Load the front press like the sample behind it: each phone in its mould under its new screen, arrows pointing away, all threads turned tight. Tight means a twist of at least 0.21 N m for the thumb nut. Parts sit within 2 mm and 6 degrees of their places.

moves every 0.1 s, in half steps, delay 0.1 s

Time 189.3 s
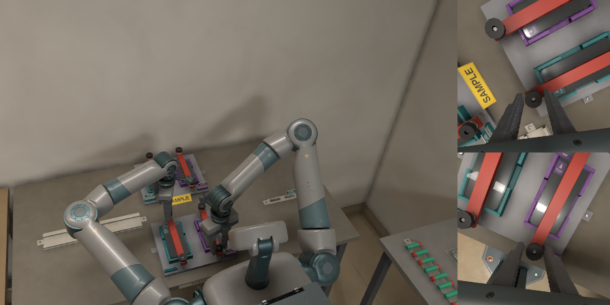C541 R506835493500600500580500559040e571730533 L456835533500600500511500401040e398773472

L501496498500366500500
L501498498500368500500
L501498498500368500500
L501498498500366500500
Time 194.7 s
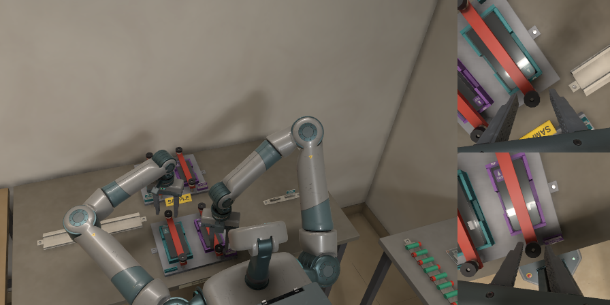C541 R507830494500600500600500490041e573719522 L455831532500600500401500513060e397781473

R577470579500432500500 L419448448500492500500e450456421
R591480593500428500500 L405450438500492500500e444460406
R598488601500428500500 L396452432500492500500
R600494605501430498500e640580540 L391456428500492500500
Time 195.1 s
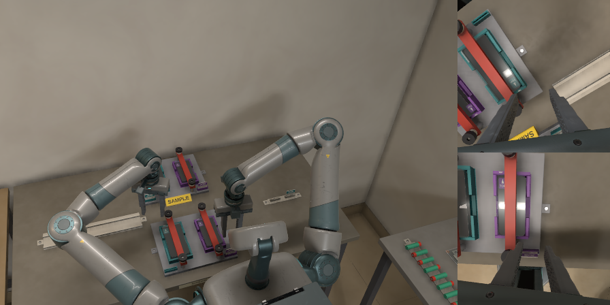C541 R519826507500600499596501528041e591727531 L441823523500600500400500509060e390774461

R600498607503432500500e637582528 L390460427500492500500
R600502607503434500500e629582518 L390462427499492502500e457488398
R602504606503434500500e624584509 L390464427497492500500e463480396
R602506606501436498500e614582502 L390466427497490500500e468486399
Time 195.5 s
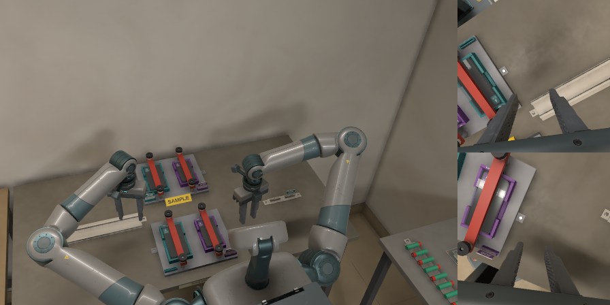C541 R535825525499600499578501562041e615741537 L423817512500600501400500504060e380773444

R602508606501436498500e604580495 L390468427500490500500e470500403
R600510607501436498500e593576490 L390472427500490500500e473510410
R600512607503436500500e585572487 L400478434499492502500e481514423
R600512607503434500500e576566483 L415482443499492502500e485512438
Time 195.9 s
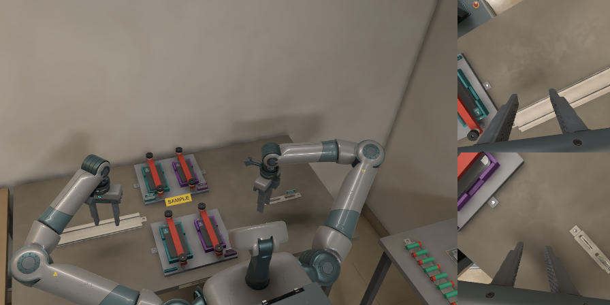C541 R551827543499600499550501587041e634754536 L404812500501600501400501499060e375772427

R600514607503434500500 L437490458499494502500
R600514607503432500500 L457498470499494502500
R599516606504428498500 L477502484
R596518604504426498500e535544488
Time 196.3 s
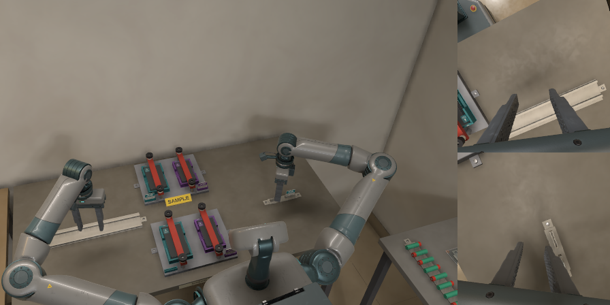C541 R567829560499600499514501599041e647766533 L394810493500600500400500495060e373774417

R583524588503426500500e526534491 L498498496
R565526568503432500500 L500498497
R539528542503452500500
R518528520
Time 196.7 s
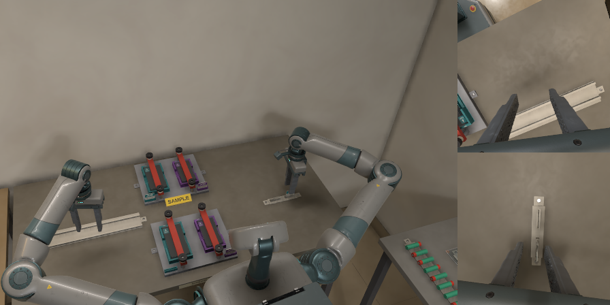C541 R580833574499600499474501596041e653772531 L393810493500600500400500494060e373774416

R505520506
hold
hold
hold
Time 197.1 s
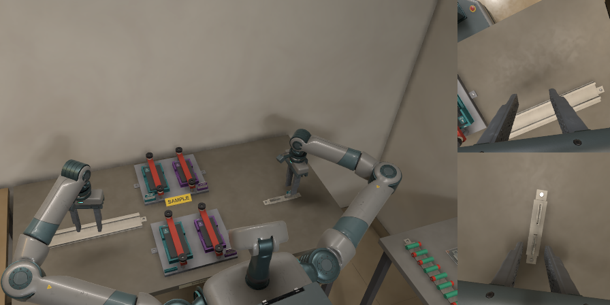C541 R582837576500600500467500594041e654775531 L393810493500600500400500494060e372774416

hold
hold
R500498500
hold
R498498499
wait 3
R501510498500500500473
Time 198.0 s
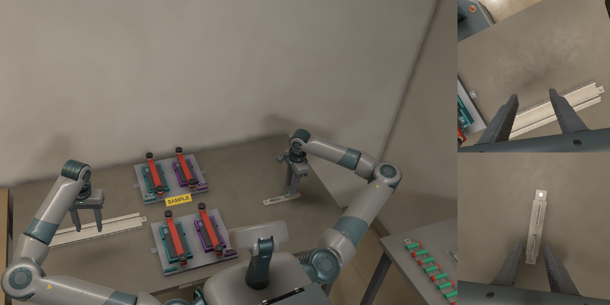C541 R581837576500600500467500594041e654775531 L393810493500600500400500494060e372774416

R501522498
R501530498
R501532498
R501526498
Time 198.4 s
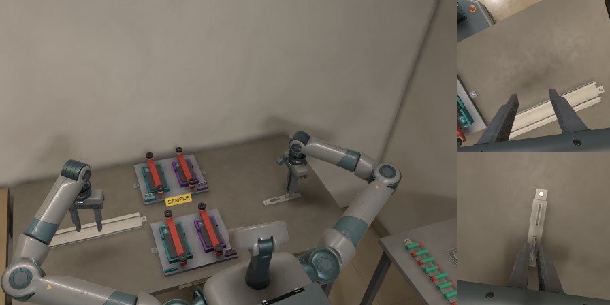C541 R581840576500600500467500594014e654776531 L393810493500600500400500494060e372774416

R501520498
hold
hold
hold
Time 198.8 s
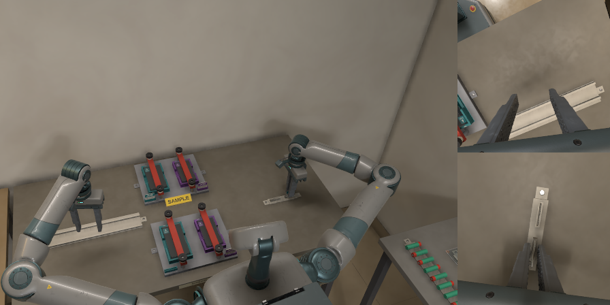C541 R582844576500600500467500594014e654777532 L393810493500600500400500494060e372774416

hold
R500498497500498500486
hold
hold
hold
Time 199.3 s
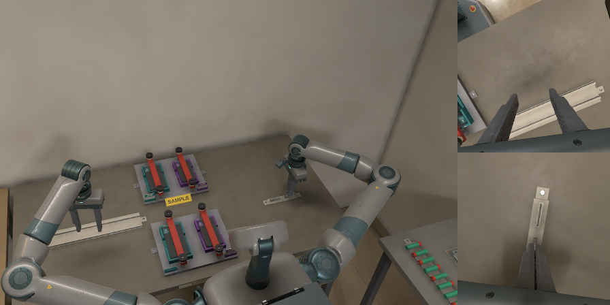C541 R581844576500600500466500594000e654778532 L393810493500600500400500494060e372774416

R501496498
R501480498
R496460495
R475446477e485470504
R448444456e473460510
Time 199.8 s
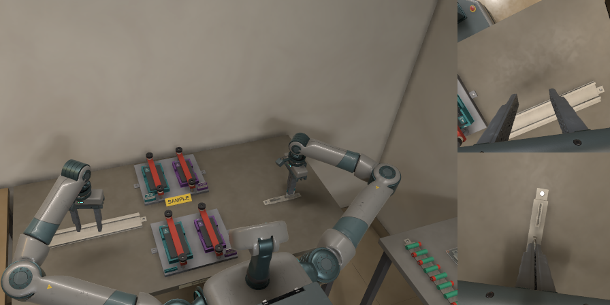C541 R581840576500600500466500594000e654777531 L393810493500600500400500494060e372774416

R422450433
R406456419
R395462409
R390468406e426446531
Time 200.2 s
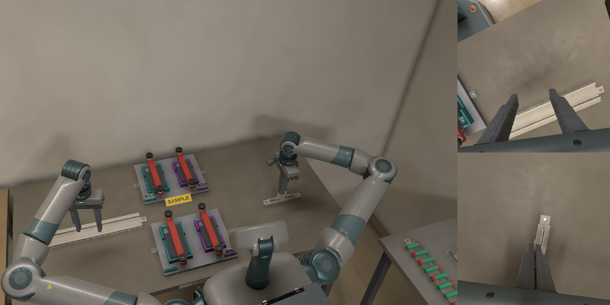C541 R568832565500600500466500594000e649770534 L393810493500600500400500494060e373774417

R390470403e417442532
R389474404e408440530
R390476403e400446530
R389478404e393446527
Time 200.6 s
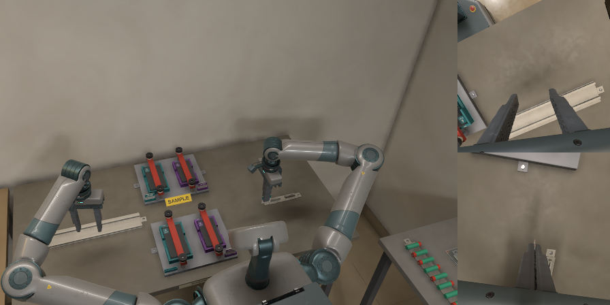C541 R550828550501600501466500594000e636761539 L393810493500600500400500494060e373774417

R389478404e386444523
R387478403e378444517
R388480402e372446512
R388482402e369448505
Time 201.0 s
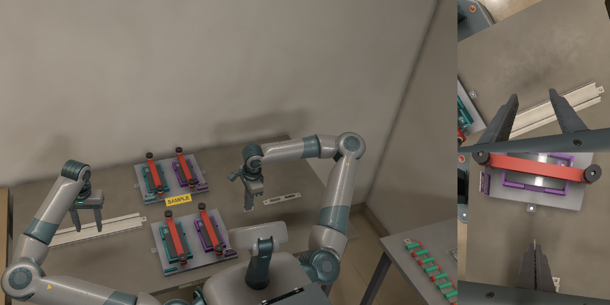C541 R531824534501600501466500594000e618751542 L393811493500600500400500494060e373774417

R387484403499502502500e364452499
R389486404e361456493
R389488404e358460486
R389488404e359464479
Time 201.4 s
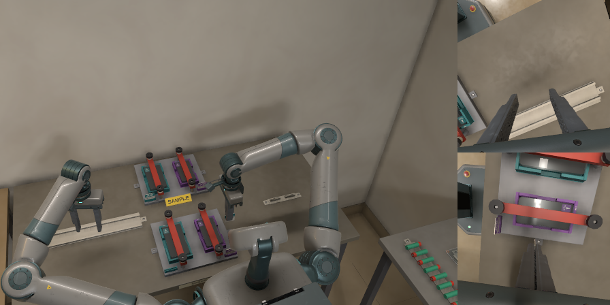C541 R512822519501600501467500594000e595742542 L393811493500600500400500494060e373774417

R390490403e359468471
R390492403e362474464
R390494403e362480456
R389498404e363486452
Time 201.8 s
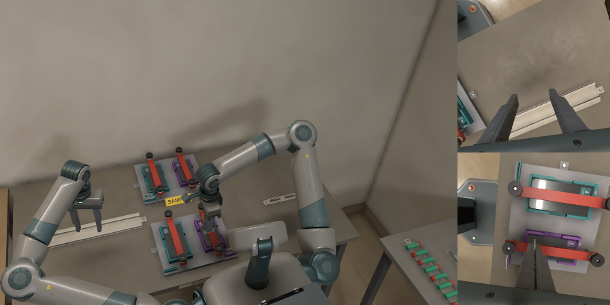C541 R494820503501600500467500594000e572735537 L393811493500600500400500494060e373774417

R389502404e364492446
R390508403e367498443
R392520404e369508439
R400536413e377520442
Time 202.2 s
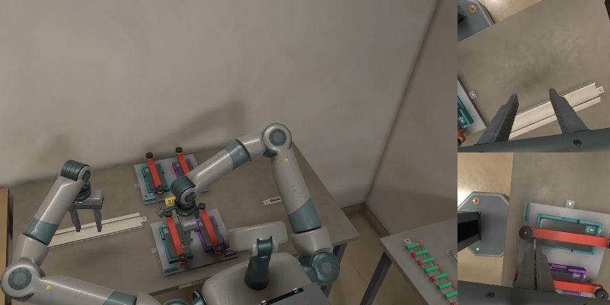C541 R475821487501600500467500594000e549733528 L393811493500600500400500494060e373774417

R429558438e404530462
R461574465e435536484
R488568486e463532501
R499552494e478526507
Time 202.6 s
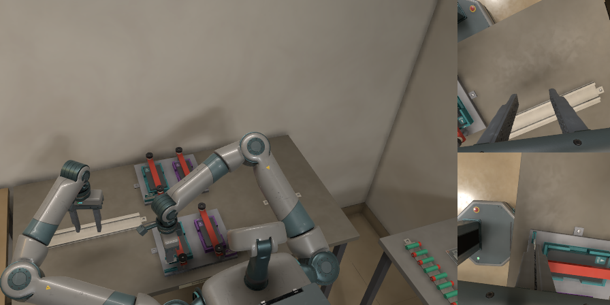C541 R463831477501600500467500594000e532736520 L393811493500600500400500494060e373774417

R501530498e488516506
hold
hold
R503498500
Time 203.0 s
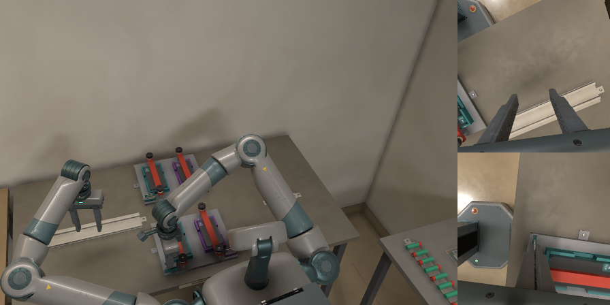C541 R463836477500600500467500594000e529739521 L393811493500600500400500494060e373774417

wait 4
R504498501
hold
hold
hold
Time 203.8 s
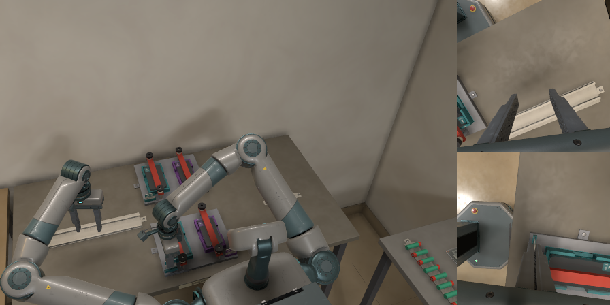C541 R463836477500600500467500594000e529739521 L393811493500600500400500494060e373774417

hold
R501500498
R501504498
R500508500
R500512500
R503512500
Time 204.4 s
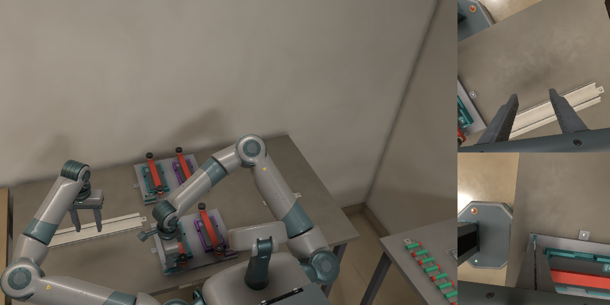C541 R463837477500600500467500594000e529739521 L393811493500600500400500494060e373774417

R503512500
R504512498
R503512500
R503512500
